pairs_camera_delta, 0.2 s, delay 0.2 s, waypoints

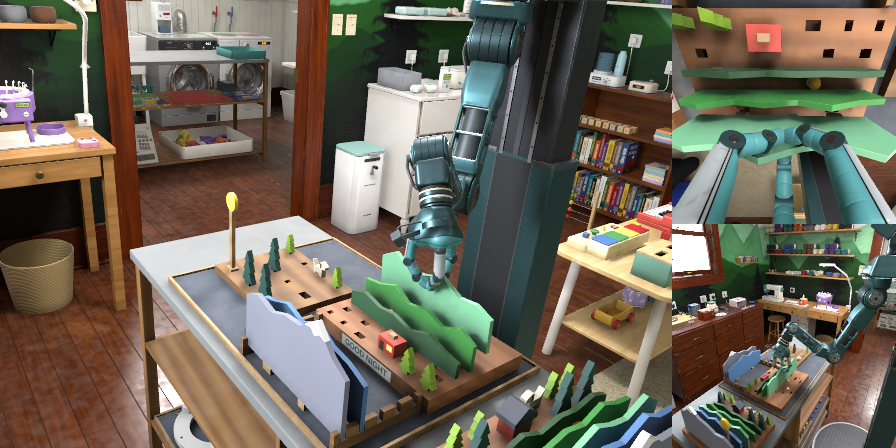R 177 113 1080, -2 91 42, -10 -42 90, 2, tips 0 -6 147, 5 3 147, -14 8 152. Base. Camera 645, 6 -92 -39

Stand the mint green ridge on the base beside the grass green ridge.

position x=+0 y=+2 z=+0 rotation rx=-0.8 ry=-1.0 rz=+0.9 grip=+24 thumb thumb_x=+0 thumb_y=+20 thumb_z=-15 index index_x=-27 index_y=-15 index_z=-25 middle middle_x=+37 middle_y=-21 middle_z=-32 | base forward=+0 left=+0 turn_left=+0.0
